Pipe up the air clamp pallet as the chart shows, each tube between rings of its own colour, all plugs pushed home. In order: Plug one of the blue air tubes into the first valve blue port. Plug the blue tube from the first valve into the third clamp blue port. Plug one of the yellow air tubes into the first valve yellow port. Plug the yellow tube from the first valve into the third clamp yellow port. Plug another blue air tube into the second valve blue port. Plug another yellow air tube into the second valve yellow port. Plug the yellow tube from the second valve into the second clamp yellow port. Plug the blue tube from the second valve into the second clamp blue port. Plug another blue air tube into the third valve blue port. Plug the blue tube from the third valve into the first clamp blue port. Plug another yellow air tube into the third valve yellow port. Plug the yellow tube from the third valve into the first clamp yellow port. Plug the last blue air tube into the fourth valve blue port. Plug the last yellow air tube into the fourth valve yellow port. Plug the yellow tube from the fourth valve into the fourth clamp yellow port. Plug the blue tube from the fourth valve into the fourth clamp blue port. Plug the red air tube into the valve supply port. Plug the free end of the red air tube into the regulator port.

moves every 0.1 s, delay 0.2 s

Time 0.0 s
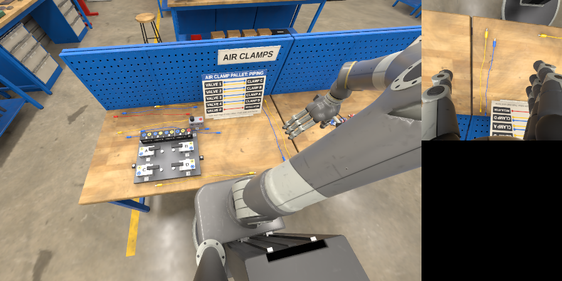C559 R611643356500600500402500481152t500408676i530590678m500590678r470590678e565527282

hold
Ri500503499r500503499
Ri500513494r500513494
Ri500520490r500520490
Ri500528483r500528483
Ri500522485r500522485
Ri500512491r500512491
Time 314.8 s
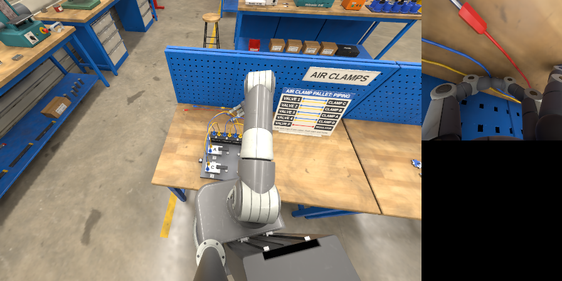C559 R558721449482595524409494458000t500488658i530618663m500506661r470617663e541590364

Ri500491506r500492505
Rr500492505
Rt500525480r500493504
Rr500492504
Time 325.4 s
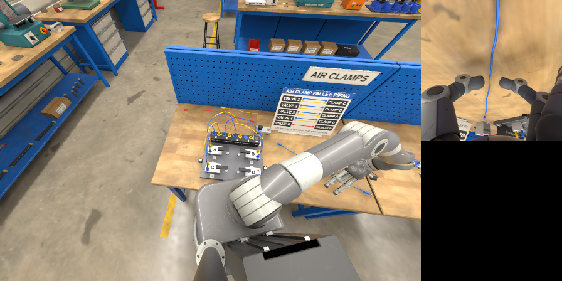C559 R675714330470595510444490418026t500475657i530624657m500524660r470624658e610595320

R451493539500499500500e468470526
R450495539500501500500
R451497538500502499500
R451499539500503498500
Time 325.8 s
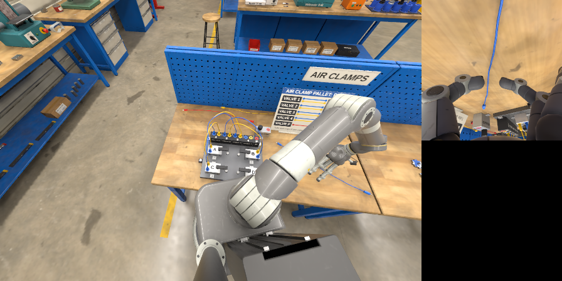C559 R654710348470595509445490417026t500475657i530624657m500524660r470624658e596582332

R451500539499503497500
R451501538499502496500
R456503534499501495500
R462505529499501496500
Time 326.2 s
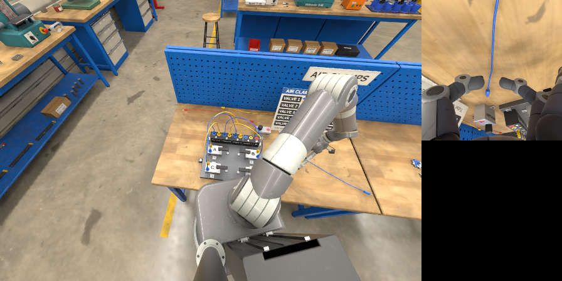C559 R632710365475596509441492419026t500475657i530624657m500524660r470624658e579573343

R472505521500501497500
R483504514500501498500
R492502507
hold
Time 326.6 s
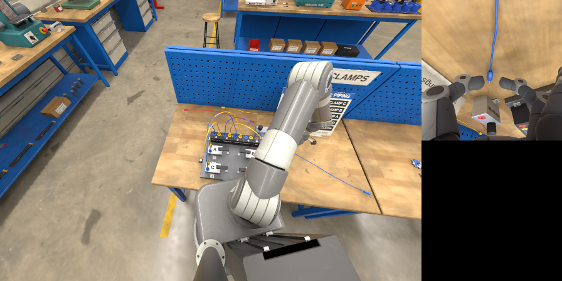C559 R617712376481598509439495421026t500475657i530624657m500524660r470624658e567571348

hold
hold
hold
R502506498500501500500
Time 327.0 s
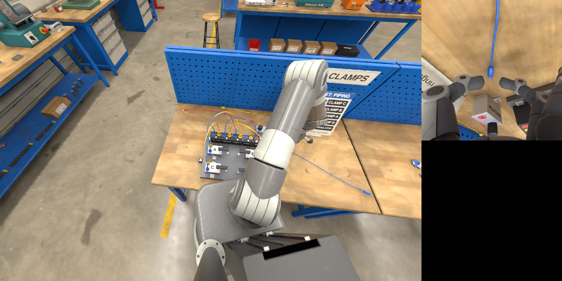C559 R616712377481598509439495421026t500475657i530624657m500524660r470624658e567571348

R504512496
R506516494500501500500
R507517494
R504515496
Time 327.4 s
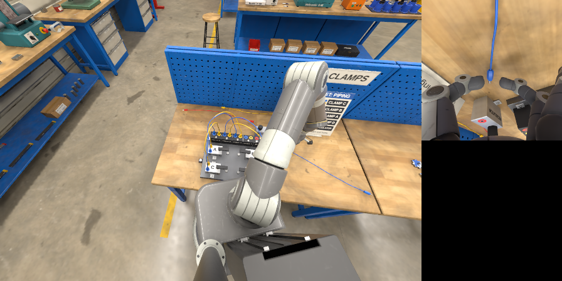C559 R617716376481598509438495421026t500475657i530624657m500524660r470624658e569574349

R502511499
hold
R499501500
Rt500499501
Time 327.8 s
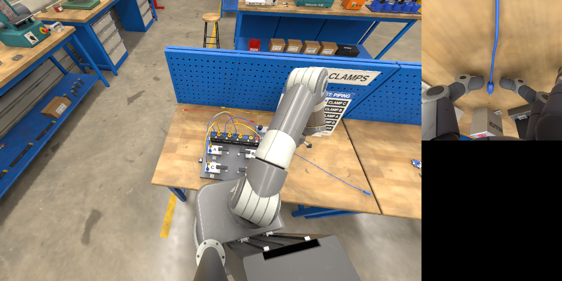C559 R619722375481598509438495422026t500475657i530624657m500524660r470624658e572578349

Rt500503501m500496500
Rm500495500
Rt500504501
Rm500495500
Rt500503500m500495500
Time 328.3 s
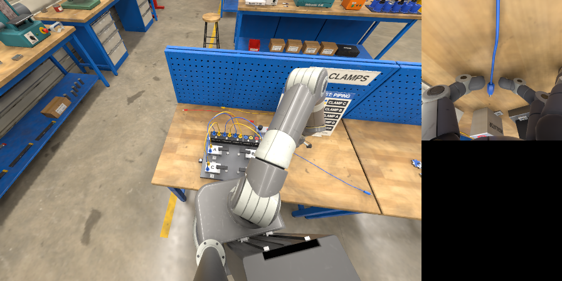C559 R619721375482598509438496422020t500477657i530624657m500521660r470624658e571578349

Rt500503500m500495500
Rt500503500m500495500
Rt500503500m500495500
Rt500503500m500495500
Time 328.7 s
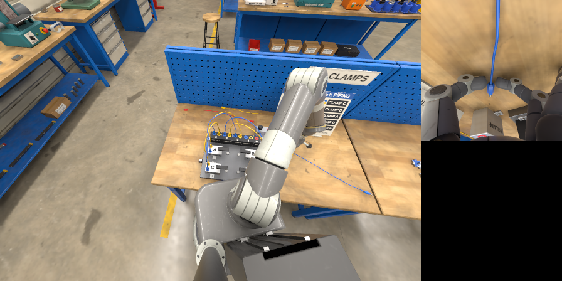C559 R619721375482598509438496422012t500480657i530624657m500515660r470624658e571578349

Rt500504501m500495500
Rt500504501m500495500
Rt500504501m500495500
Rt500504500m500495500
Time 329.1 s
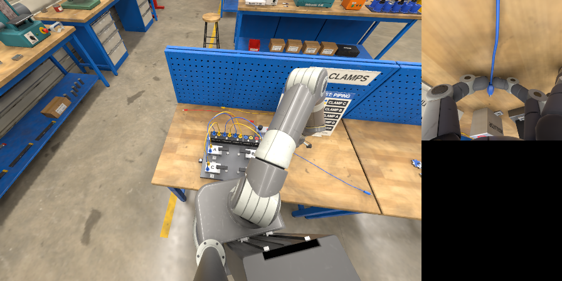C559 R619722375481598509438496422003t500484657i530624657m500509660r470624658e571578349

Rt500504500m500495500
R499502499t500504497i500499501m500492495
Rt500514491i500495504m500477483r500497502
Rt500522484i500493506m500466470r500494505
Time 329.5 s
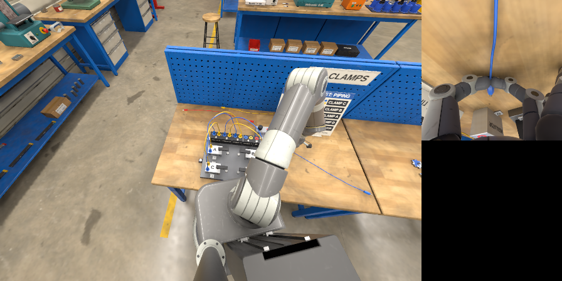C559 R619721375481598509438496422000t500486658i530624657m500507661r470624658e571578349

Rt500524483i500492506m500464467r500491507
Ri500492506r500493505
Rt500521485m500466471r500495503
R500501501t500519487i500492506m500469475
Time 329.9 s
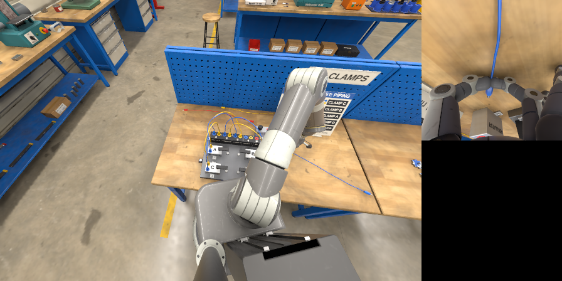C559 R619722375481598509438495422000t500488657i530620661m500506660r470613667e571578350

Rt500517489m500471478r500503498
Rt500516490i500492506m500474481r500506496
R500496501t500514492m500476484r500507495
R500488501t500512493i500492506m500479486r500507495
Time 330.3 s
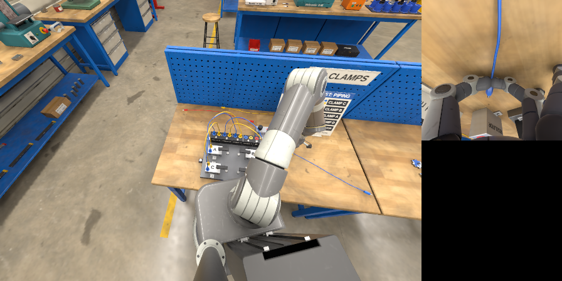C559 R619722375481598508438494422000t500488657i530617663m500506660r470605672e571578350

R500480501t500510494i500493505m500482488r500507495
R500475500t500508495i500497502m500486491r500507495e495481492
R500478500t500506497m500489494e496483492
R500484499t500504498m500493496r500505496
